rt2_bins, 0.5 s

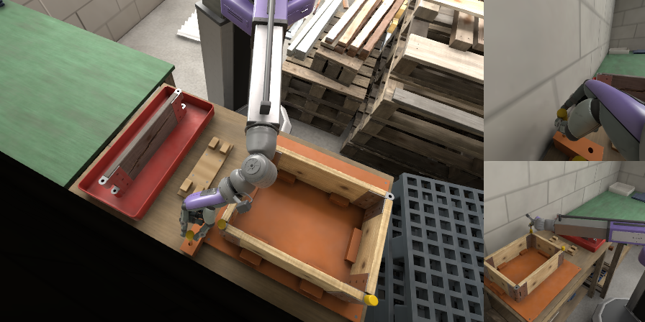R 559 -734 136, 34 -63 -70, -82 -57 11, 1, tips 15 34 122, 16 65 123, 6 34 83, -8 30 75, -17 31 67. Base. Camera 716 -732 745, -33 33 -88, 65 76 3

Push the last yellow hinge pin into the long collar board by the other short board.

0 134 142 212 145 119 129 255 128 128 128 128 128 128 128 126 123 128 127 123 128 127 122 128 128 128
